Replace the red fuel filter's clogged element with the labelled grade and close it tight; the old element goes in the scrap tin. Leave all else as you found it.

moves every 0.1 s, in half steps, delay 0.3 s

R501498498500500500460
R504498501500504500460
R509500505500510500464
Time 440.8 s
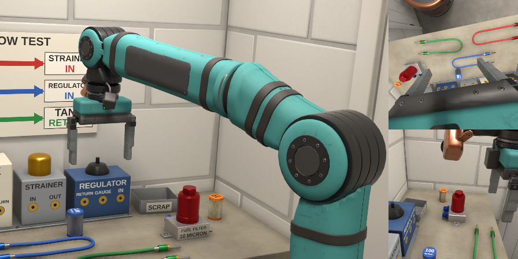C513 R458588549500600500414500449110

R519502515500524500500
R529504525500540500500
R538506535500556500500
R544508540500566500500
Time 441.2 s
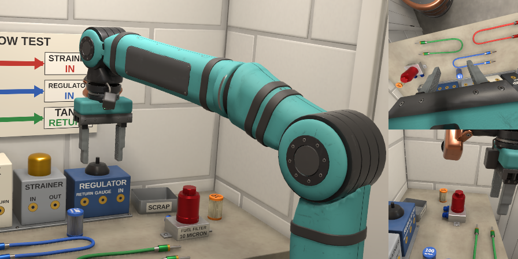C513 R459588550500600500411500454064

R549508544500572500500
R550508547501574498500
R551510548501574498500
R550510547501574498500
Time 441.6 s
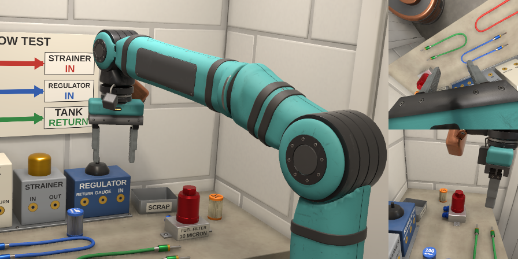C513 R466590557500600499401500489064

R551510545500574500500
R551508545500574500500
R552510547501574498500
R551510548501574498500
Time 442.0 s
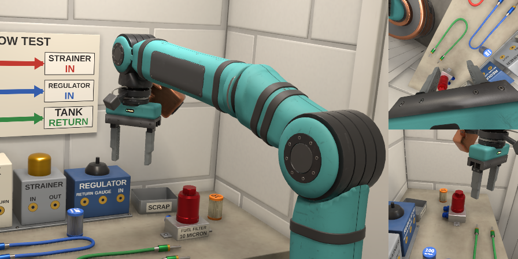C513 R476592566500600499408500540064

R551510548501576498500
R550508547500576500500
R550510547500574500500
R551510545501574498500
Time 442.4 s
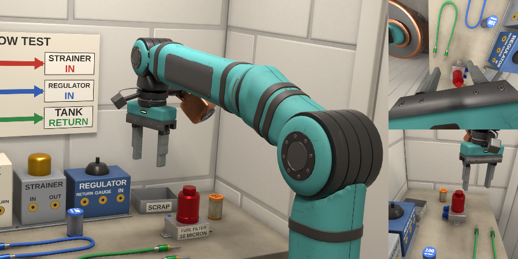C513 R484594574500600500431500573064

R551510545501574498500
R551508545501574498500
R550510547500574500500
R548512546500576500500
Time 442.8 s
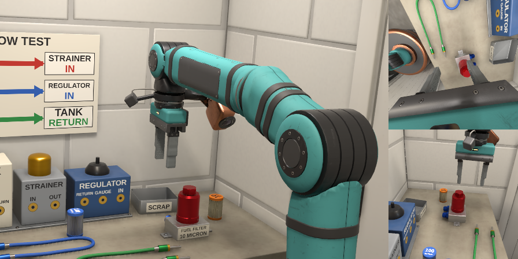C513 R492596582500600500471500596064

R546514545500574500500
R544514540500572500500
R537516534500562500500
R529518525500550500500
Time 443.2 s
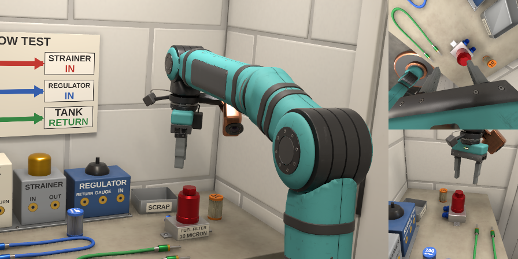C513 R501599591500600500516500599064

R517522514501536498500
R509524505501526498500
R503520500500516500500
R501512498500508500500
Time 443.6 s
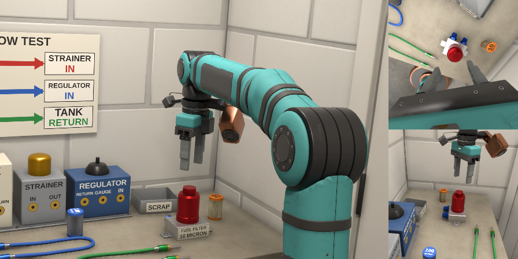C513 R506602596500600500548500588064

hold
hold
hold
hold
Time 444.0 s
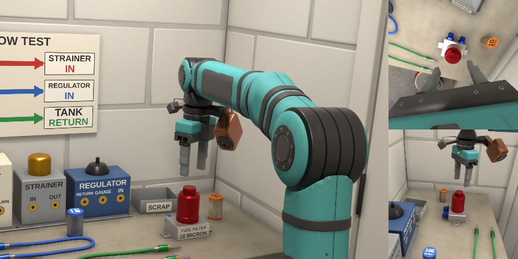C513 R507605596500600500554500584064

hold
R500496497
R500494497
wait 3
R500506497500500500486
R498516499
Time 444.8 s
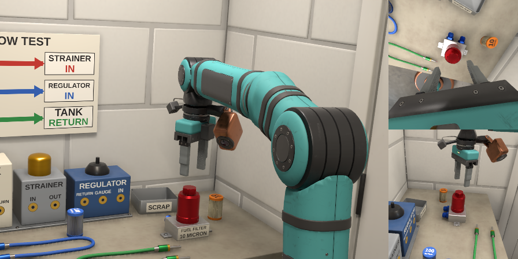C513 R507605596500600500554500584064

R494530501
R493538502500498500500
R495542503
R497540500
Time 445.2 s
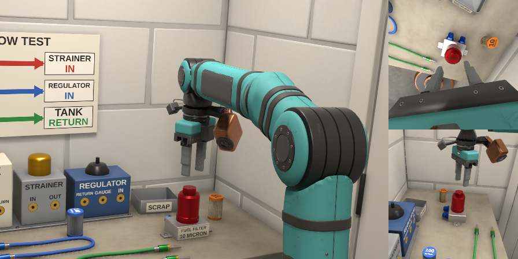C513 R507607596500600500554500584050

R498534499
R500526497
R500514497
hold
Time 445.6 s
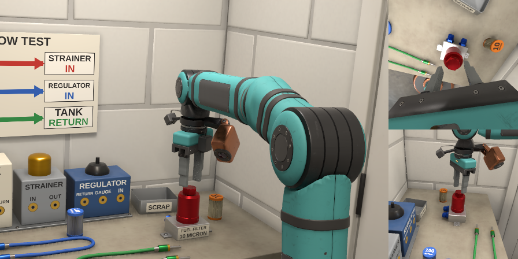C513 R506614597500600500553500585050

hold
R501498498500500500465
hold
hold
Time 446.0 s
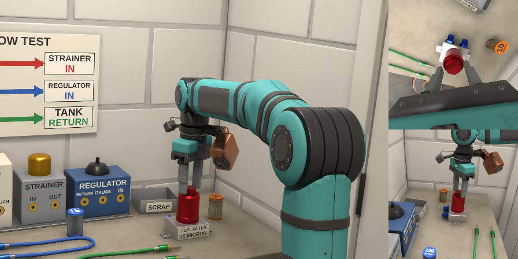C513 R506617597500600500553500585050

R500498497
hold
hold
R500498497500474500500
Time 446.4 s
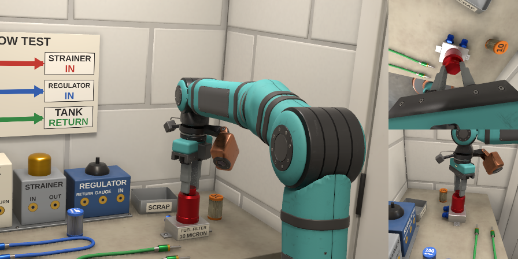C513 R506617597500600500553500585031

R500498497500444500500
R500498497500408500500
R500498497500386500500
R500498497500374500500
R500498497500370500500
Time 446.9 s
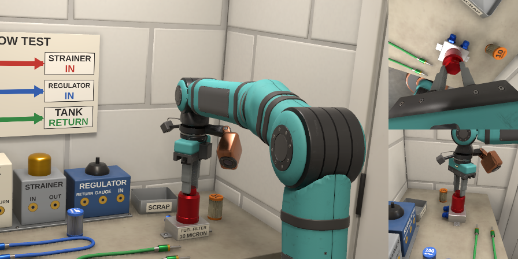C513 R506617597500600500529500596031

R498498496500370500500
R498498496500370500500
R498498496500370500500
R498498496500370500500
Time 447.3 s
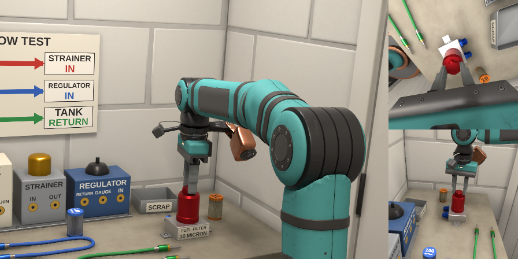C513 R506617597500600500454500589031

R499498494500370500500
R499500494500370500500
R501500496500370500500
R501500496500370500500
